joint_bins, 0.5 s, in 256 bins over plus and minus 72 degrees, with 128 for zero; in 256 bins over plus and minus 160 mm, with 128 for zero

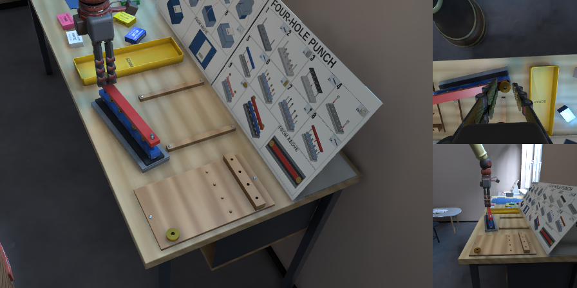R joints -42 48 33 65 0 34 -134, 528 443 110, 0 0 -100, 8 100 0, 37. Torso joints 404. Camera 264 -408 869, 39 52 -76, 85 -51 9

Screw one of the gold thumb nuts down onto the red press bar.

128 128 128 128 128 129 107 35 128
